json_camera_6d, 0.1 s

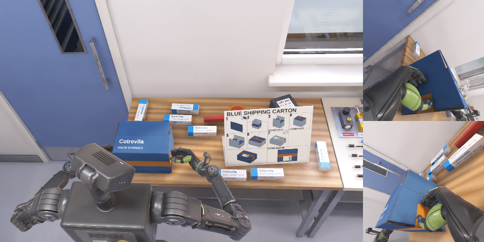R -42 171 1656, -100 0 10, 8 -59 80, 32, tips 15 27 123, 21 72 125, 4 76 124, -12 79 122, -28 82 109. L -336 161 1683, 100 -1 -9, -7 59 -80, 49, tips 15 -16 125, 21 -80 125, 4 -81 125, -12 -80 122, -28 -82 109. Base. Camera 2331, -7 -61 -79
{"right": {"position": [-0.042, 0.171, 1.656], "rotation": [-0.056, -0.807, -0.587, 0.080, -0.590, 0.803], "gripper": 0.032, "thumb": [0.015, 0.027, 0.123], "index": [0.021, 0.072, 0.125], "middle": [0.004, 0.076, 0.124], "ring": [-0.012, 0.079, 0.122], "little": [-0.028, 0.082, 0.109]}, "left": {"position": [-0.336, 0.161, 1.683], "rotation": [-0.064, -0.806, -0.589, -0.068, 0.592, -0.803], "gripper": 0.049, "thumb": [0.015, -0.016, 0.125], "index": [0.021, -0.080, 0.125], "middle": [0.004, -0.081, 0.125], "ring": [-0.012, -0.080, 0.122], "little": [-0.028, -0.082, 0.109]}, "base": [0.000, 0.000, 0.000]}

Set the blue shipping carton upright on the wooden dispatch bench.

{"right": {"position": [-0.042, 0.176, 1.661], "rotation": [-0.054, -0.803, -0.594, 0.077, -0.596, 0.799], "gripper": 0.037, "thumb": [0.016, 0.022, 0.123], "index": [0.021, 0.075, 0.125], "middle": [0.004, 0.076, 0.125], "ring": [-0.012, 0.080, 0.121], "little": [-0.028, 0.082, 0.109]}, "left": {"position": [-0.334, 0.167, 1.687], "rotation": [-0.066, -0.800, -0.596, -0.073, 0.600, -0.797], "gripper": 0.046, "thumb": [0.015, -0.018, 0.124], "index": [0.021, -0.079, 0.125], "middle": [0.004, -0.080, 0.125], "ring": [-0.012, -0.080, 0.122], "little": [-0.028, -0.082, 0.109]}, "base": [0.000, 0.000, 0.000]}
